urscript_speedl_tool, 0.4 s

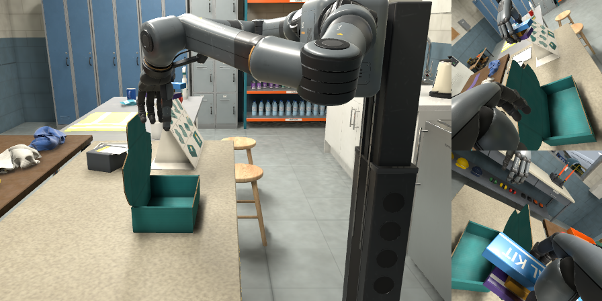R -203 205 1355, 0 100 0, -43 0 -90, 51, tips 16 13 124, 27 81 125, 6 81 125, -16 81 121. L -154 213 959, 1 100 0, 40 0 -92, 69, tips 17 -4 123, 27 -89 124, 6 -89 124, -16 -90 121. Base. Camera 1325, 0 29 96, 100 0 0

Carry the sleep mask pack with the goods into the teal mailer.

speedl(in_tool([0.001, -0.001, 0.083, 0.00, 0.00, 0.00]), a=5) # right
rq_move(160) # right
set_thumb([0.000, 0.000, 0.000]) # right
set_index([0.000, 0.000, 0.000]) # right
set_middle([0.000, 0.000, 0.000]) # right
set_ring([0.000, 0.000, 0.000]) # right
speedl(in_tool([0.000, 0.000, 0.082, 0.00, 0.00, 0.00]), a=5) # left
rq_move(73) # left
set_thumb([0.000, 0.000, 0.000]) # left
set_index([0.000, 0.000, 0.000]) # left
set_middle([0.000, 0.000, 0.000]) # left
set_ring([0.000, 0.000, 0.000]) # left
set_base([0.000, 0.000, 0.000])
